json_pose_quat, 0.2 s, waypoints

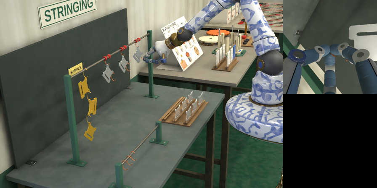R 679 -87 250, 82 1 -58, 58 9 81, 0, tips 0 -8 146, 8 4 146, -6 4 146. Base. Camera -136 1674 855, 40 -83 -38, -91 -42 -4
{"arm": {"position": [0.679, -0.087, 0.250], "rotation": [0.338, 0.597, 0.658, 0.311], "gripper": 0.000, "thumb": [0.000, -0.008, 0.146], "index": [0.008, 0.004, 0.146], "middle": [-0.006, 0.004, 0.146]}, "base": [0.000, 0.000, 0.000]}

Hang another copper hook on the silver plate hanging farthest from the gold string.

{"arm": {"position": [0.685, -0.086, 0.252], "rotation": [0.339, 0.597, 0.657, 0.311], "thumb": [0.000, -0.006, 0.145], "index": [0.004, 0.003, 0.145], "middle": [-0.003, 0.002, 0.145]}}
